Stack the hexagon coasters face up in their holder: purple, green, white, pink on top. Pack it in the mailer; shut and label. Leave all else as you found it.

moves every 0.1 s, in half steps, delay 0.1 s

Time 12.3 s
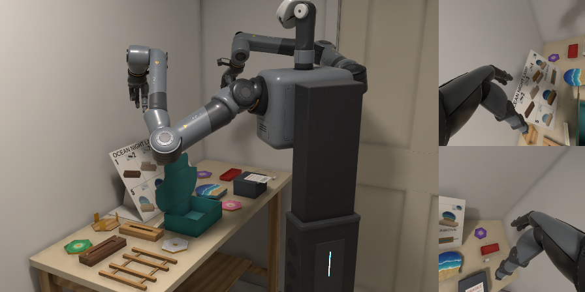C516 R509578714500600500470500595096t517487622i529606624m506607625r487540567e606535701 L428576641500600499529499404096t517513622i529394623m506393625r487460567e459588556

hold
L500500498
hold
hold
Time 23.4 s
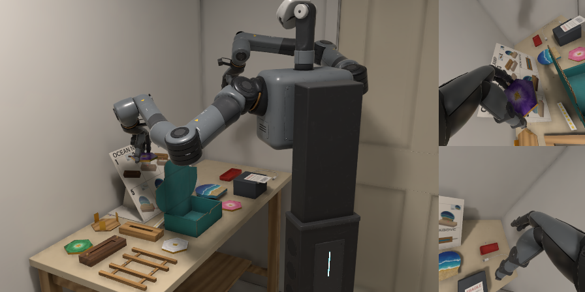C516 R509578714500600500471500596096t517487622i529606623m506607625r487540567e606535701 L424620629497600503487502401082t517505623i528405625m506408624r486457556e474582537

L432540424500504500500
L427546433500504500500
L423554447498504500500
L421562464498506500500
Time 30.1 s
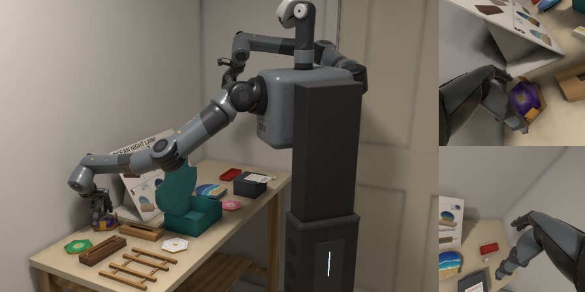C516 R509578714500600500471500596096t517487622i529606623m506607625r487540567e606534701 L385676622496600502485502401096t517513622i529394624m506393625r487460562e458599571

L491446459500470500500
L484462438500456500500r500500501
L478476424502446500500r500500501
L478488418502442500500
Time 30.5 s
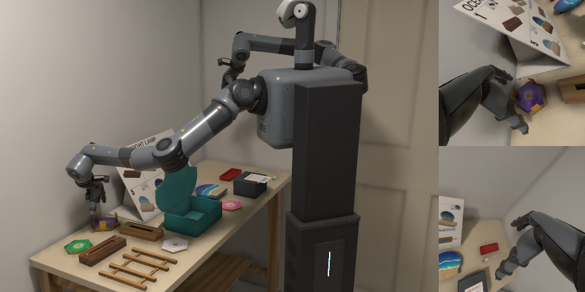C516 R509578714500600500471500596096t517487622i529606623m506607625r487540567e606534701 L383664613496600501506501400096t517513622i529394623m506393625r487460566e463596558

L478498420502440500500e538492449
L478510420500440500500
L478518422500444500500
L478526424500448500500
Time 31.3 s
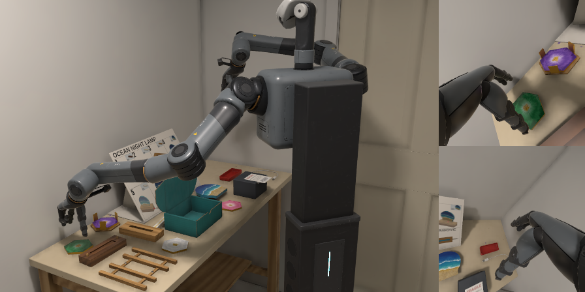C516 R509578714500600500471500596096t517487622i529606623m506607625r487540567e606534701 L374668581496600500574503433096t517513622i529394623m506393625r487460567e475596545

L499502494
hold
hold
hold
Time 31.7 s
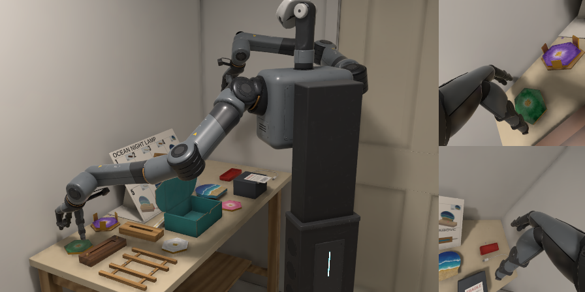C516 R509578714500600500471500596096t517487622i529606623m506607625r487540567e606534701 L373670578496600499575502434096t517513622i529394623m506393625r487460567e475596545

L502516498500498500500
L505534493500494500500
L507546491500492500500
L505548491500494500500
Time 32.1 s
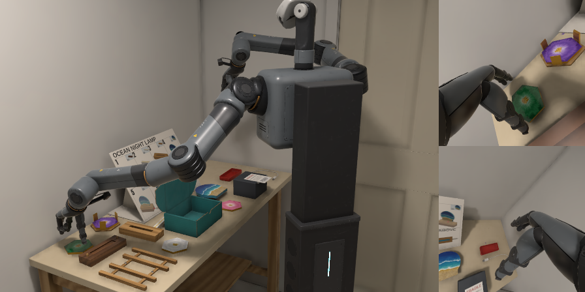C516 R509578714500600500471500596096t517487622i529606623m506607625r487540567e606534701 L374674577497600499577502436096t517513622i529394623m506393625r487460567e475598546

L503542496500496500500
L502532500
L500524500
L500516500
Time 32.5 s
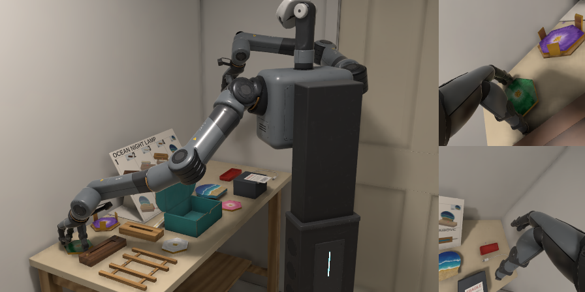C516 R509578714500600500471500596096t517487622i529606623m506607625r487540567e606534701 L374683576497600499579502438096t517513622i529394623m506393625r487460567e475601550

L502510500
hold
hold
Lt500497501i499506501m500503500
Lt500491502i499512501m500509500
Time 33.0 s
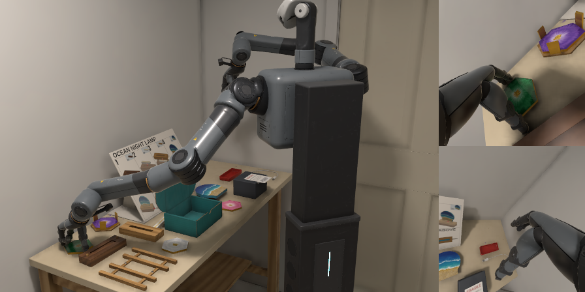C516 R510577714500600500471500596096t517487622i529606623m506607625r487540567e606534701 L374683576496600499579503438096t517514622i529394623m506393624r487460567e474602551

Lt500488502i499513501m500513500
Li500505500m500514501
L502510498t501490501i500504500m500506500
Lt501496501i500501500m500506500
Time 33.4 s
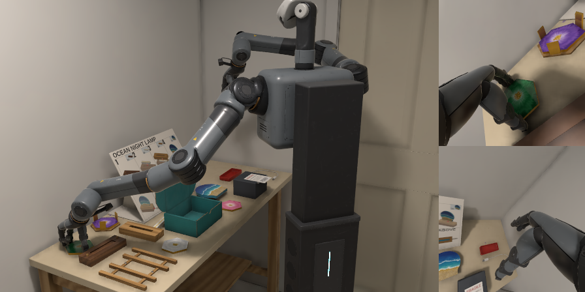C516 R510578714500600500471500596096t517487622i529606623m506607625r487540567e606534701 L374683577496600499579502438089t516509622i528405625m506402624r487460567e474602551

Lt501492502i500505501m500503501r500500499
Lt501485503i499508501m500505501r500500497
Lt501478503i499510501m500506501
Lr500500497
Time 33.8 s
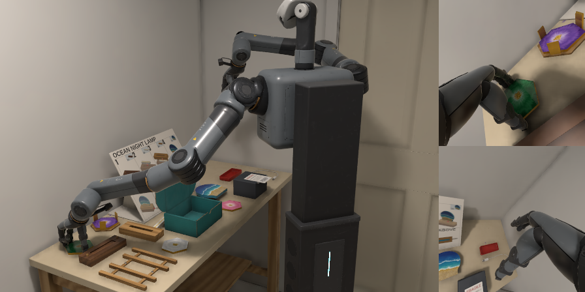C516 R510578714500600500471500596096t517487622i529606623m506607625r487540567e606534701 L374683577496600499578502438086t516508623i528406625m506406624r487460565e474602551

Li499510501r500500497
Li499511501r500500497
hold
L502510498r500500497
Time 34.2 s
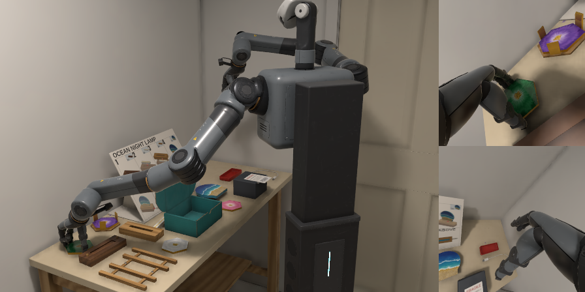C516 R510577714499600500471500596096t517487622i529606623m506607625r487540567e606534701 L374683577496600499579502438083t516507623i528406625m506408624r487460561e474602551

L502502498
L502488498
L500468498i499512501r500499498
L500448502500502502500
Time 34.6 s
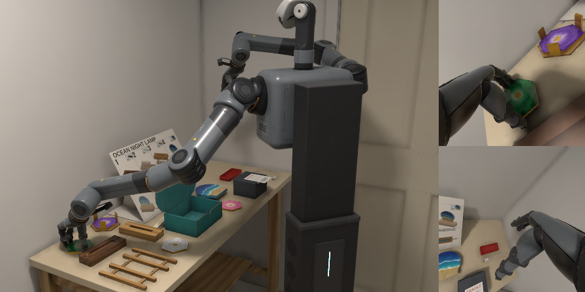C516 R509578714500600500471500596096t517487622i529606623m506607625r487540567e606534701 L374682576497600499579502438082t515505623i528405625m506408625r487459559e475602550

L507440521500516502500
L513442543500534500500m500506500r500499499
L514452563502548500500
L515464575502560500500
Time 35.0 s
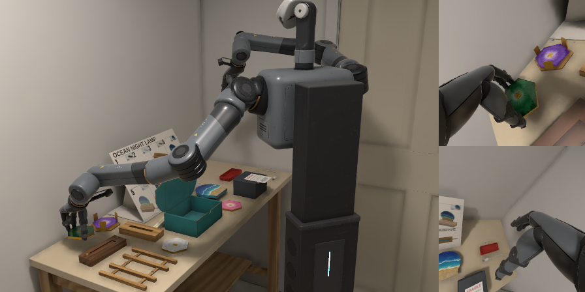C516 R510577714500600500471500596096t517487622i529606623m506607625r487540567e606534701 L376669583496600499567502425081t516505624i528406625m506407625r487458557e475597545

L518476580500564500500
L520484582500564500500
L520494582500564498500
L520502580500564498500
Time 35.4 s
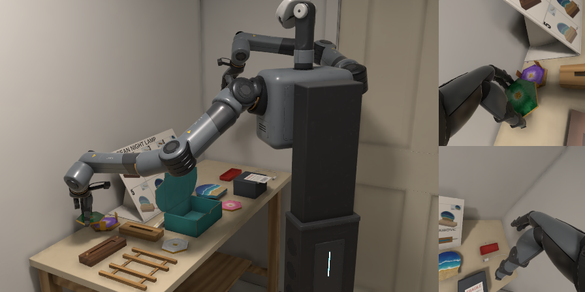C516 R509578714500600500471500596096t517487622i529606623m506607625r487540567e606534701 L380665600496600501525502403081t516505624i528406625m506407625r486458556e468595551

L518512576500558500500
L517518572502552500500
L513516557502534500500
L509512541500514500500
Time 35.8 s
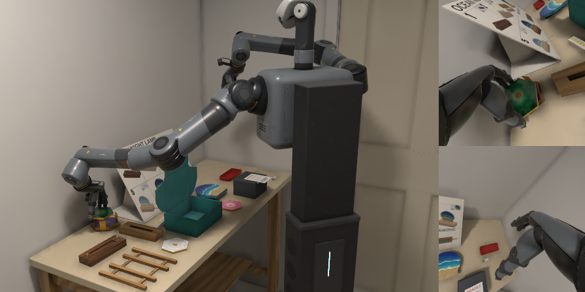C516 R509578714500600500471500596096t517487622i529606623m506607625r487540567e606534701 L384668617497600503484503401081t516505624i528406625m506407625r486458556e459596565

L506506519
L505500505500500500500
L502500500
hold
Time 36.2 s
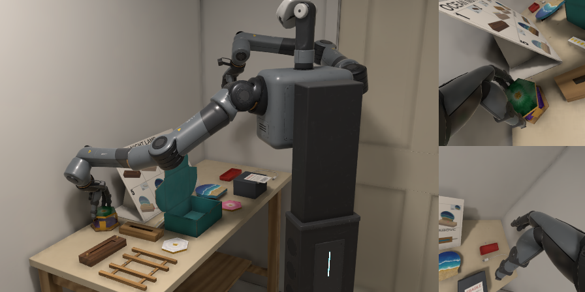C516 R509577714500600500471500596096t517487622i529606623m506607625r487540567e606534701 L385670620497600503480502402081t516505624i528406625m506407625r486458556e457597570

hold
hold
hold
hold
Lt503483502r500499500
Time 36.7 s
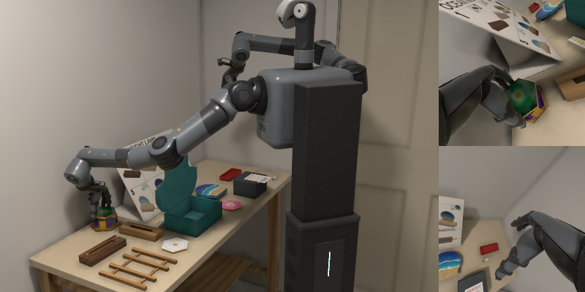C516 R509578714500600500471500596096t517487622i529606623m506607625r487540567e606534701 L385670620497600503480502402081t516505624i528406625m506407625r486458556e457597570

hold
L500500500504496499500
L500500500510490499500
L500500498516486500500
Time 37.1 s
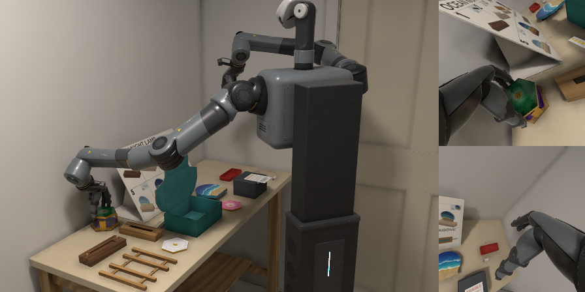C516 R509578714500600500471500596096t517487622i529606623m506607625r487540567e606534701 L385670620497600504482504402081t517505624i528406625m506407625r486457556e458597569

L499500496518482502500
L500500498518484500500
L500502498514488500500
L500504500508492501500
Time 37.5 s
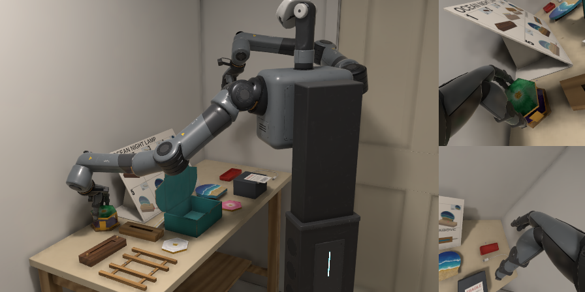C516 R509578714500600500471500596096t517487622i529606623m506607625r487540567e606534701 L384670620496599516493516402081t517505624i528406625m506408625r486457556e462600566

L500508500t500483502m500505500
L500508500
L500508498
L502508498498500498500
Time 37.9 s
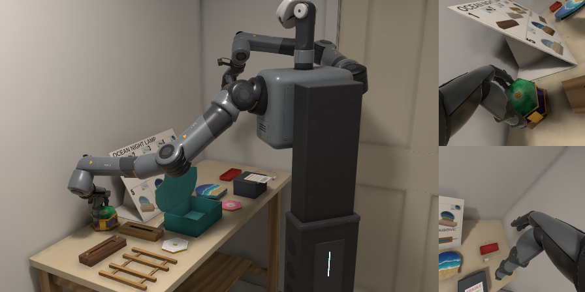C516 R509578714500600500471500596096t517487622i529606623m506607625r487540567e606534701 L384672620495598520497520402081t516505624i528406625m506407625r486457556e463602566

L502506498496500499500
L500506498490500499500
L500508502488500500500
L501508504488500500500
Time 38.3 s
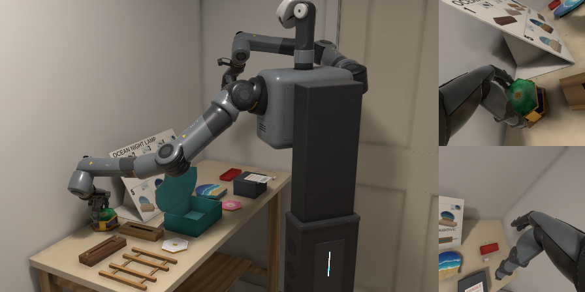C516 R509578714500600500471500596096t517487622i529606623m506607625r487540567e606534701 L384673620496599516497516401081t516505624i528406625m506407625r486457556e462602567

L501508504488500500500
L499510504488500500500
L499510504490500499500
L500510502492500499500
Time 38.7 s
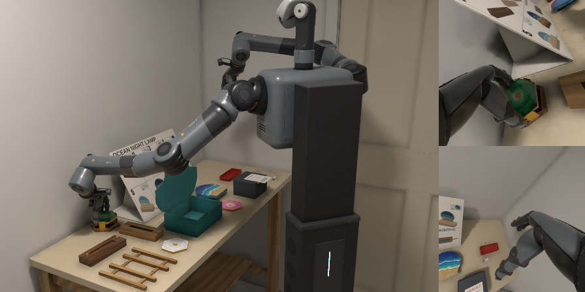C516 R509578714500600500471500596096t517487622i529606623m506607625r487540567e606534701 L384676620497600507497507400081t516505624i528406625m506407625r486457556e461601568

L500508502494500501500
L500510502
L500510500
L502510500
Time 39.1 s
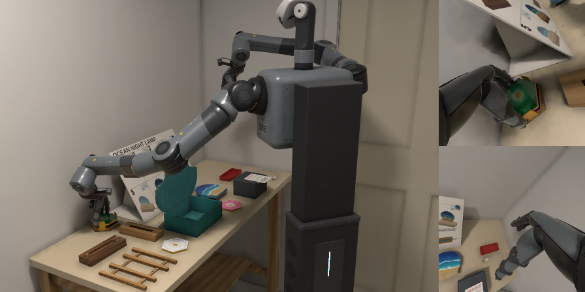C516 R509578714500600500471500596096t517487622i529606623m506607625r487540567e606534701 L384678621497600502497502400081t516505624i528406625m506407625r486457556e460601570

L502510500
hold
L500504500t503483502i499512501
hold
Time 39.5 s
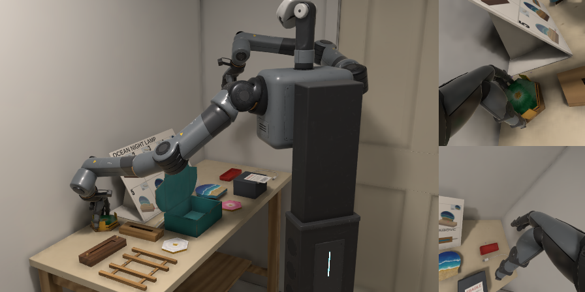C516 R509578714500600500471500596096t517487622i529606623m506607625r487540567e606534701 L384679621497600502497502400081t515505623i528406625m506407625r486457556e460601571

hold
Lt501487502i499509501m500504500
L502500500t500496501i500503501m500501500
Lt500501500i500499500m500499500
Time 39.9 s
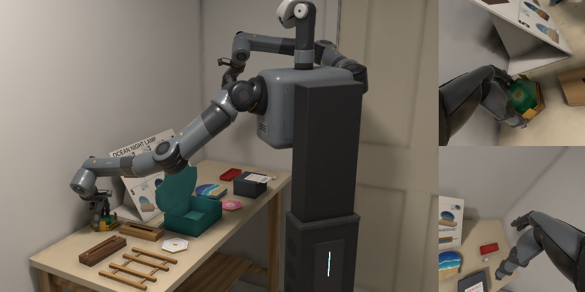C516 R509578714500600500471500596096t517487622i529606623m506607625r487540567e606534701 L384680621497600502497502400082t516505624i528406625m506407625r486457556e460601571

L500498498t500501500i500499500
Lt500501500i500498500m500498500
L500494500t500502500i500498500m500497500
L500482500t500505499i501494500m500492500r500501502
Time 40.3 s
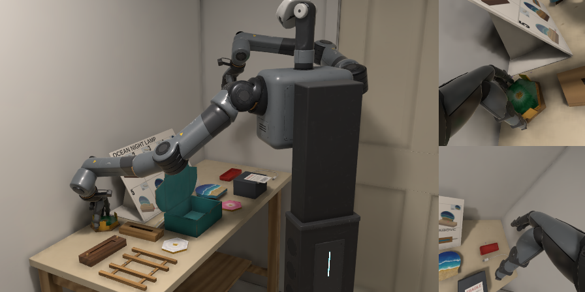C516 R509578714500600500471500596096t517487622i529606623m506607625r487540567e606534701 L384679621497600502497502400086t516507623i528403625m506405625r486457556e460601571

L500466500t501505499i501494500m500488500r500501505e497484478
L503446496i501493499r500501505
L513430488500502500500r500501505
L530426470500508500500r500501505
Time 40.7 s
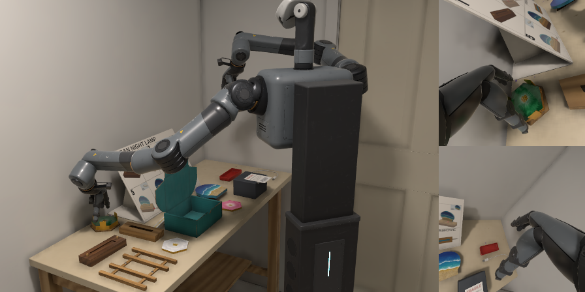C516 R509578714500600500471500596096t517487622i529606623m506607625r487540567e606534701 L385670620496600502497502400096t517512622i529396624m506394625r487458561e460598565

L548430452500514500500r500501504
L559438442500516498500r500501503
L565440437500516498500
L564444435500516498500
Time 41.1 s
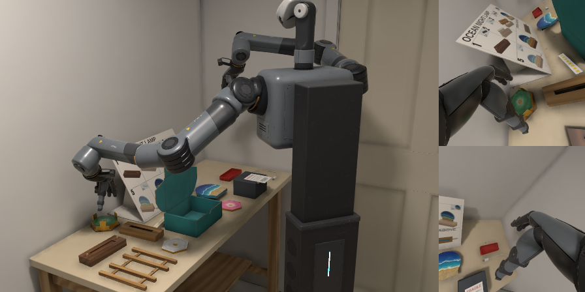C516 R509578714500600500471500596096t517487622i529606623m506607625r487540567e606534701 L396655610496600502487502401096t517513622i529394623m506393625r487460566e467592550

L564446433500516498500
L566450431500518498500e553470443
L568454431500518498500e557486455
L570460429500520498500e569520471
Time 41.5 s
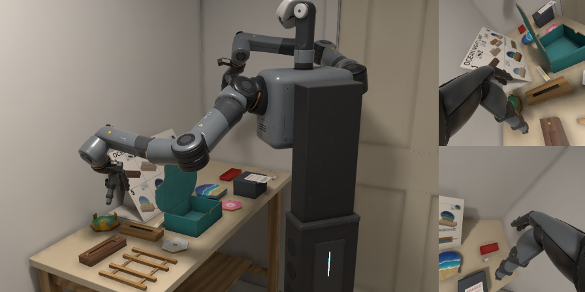C516 R509578714500600500471500596096t517487622i529606623m506607625r487540567e606534701 L410643596497600502475501403096t517513622i529394623m506393625r487460567e479586536

L571468425500520498500e575542487
L575480424500522498500e571534491
L577490426500524498500e568510483
L580508431499526496500
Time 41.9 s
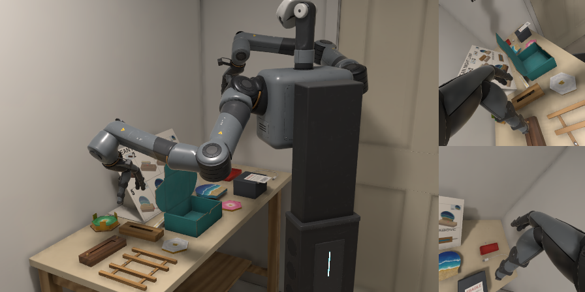C516 R509577714500600500471500596096t517487622i529606623m506607625r487540567e606534701 L426636580497600503460502409096t517513622i529394623m506393625r487460567e495592531

L581528441499528496500
L576552464500530498500
L569572487500532498500
L560584513500530498500
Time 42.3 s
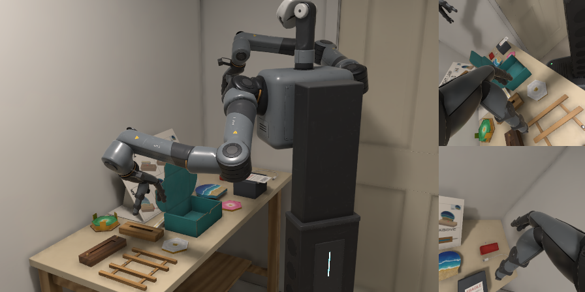C516 R509577714500600500471500596096t517487622i529606623m506607625r487540567e606534701 L443644570498600504441502419096t517513622i529394623m506393625r487460567e509591527

L550588530500526498500
L539584539500518500500
L532576542500510500500
L522554533500506500500
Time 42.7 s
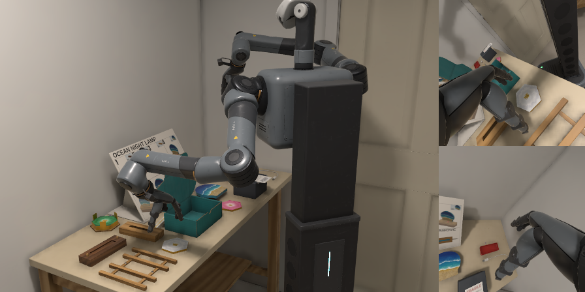C516 R509578714500600500471500596096t517487622i529606623m506607625r487540567e606534701 L453663576499600504428502430096t517513622i529394623m506393625r487460567e513596530

L515536522
L507518511
hold
hold
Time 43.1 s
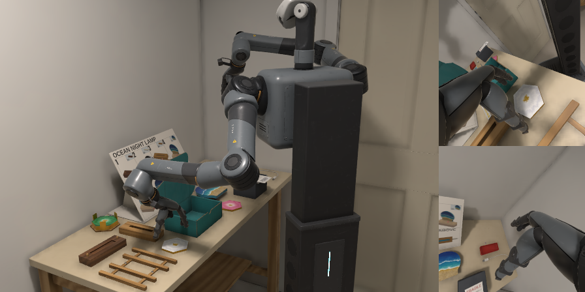C516 R509578714500600500471500596096t517487622i529606623m506607625r487540567e606534701 L456670580500600504427502432096t517513622i529394623m506393625r487460567e513599532

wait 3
L500502500
L502516500
L502530502500498500500
L502542504500496500500
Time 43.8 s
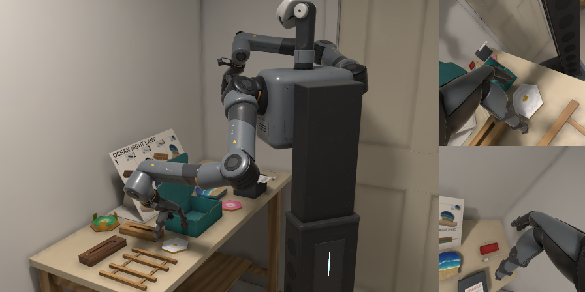C516 R509578714500600500471500596096t517487622i529606623m506607625r487540567e606534701 L456672580499600504427502432096t517513622i529394623m506393625r487460567e513600532

L502548504
L500544502500498500500
L500532500
L500522500
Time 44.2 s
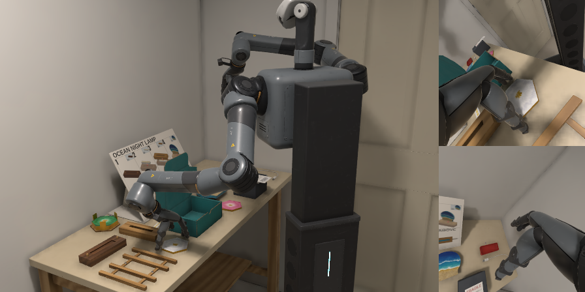C516 R509578714500600500471500596096t517487622i529606623m506607625r487540567e606534701 L456682581500600504429503430096t517513622i529394623m506393625r487460567e512603535

L502516500
L502510500
hold
hold
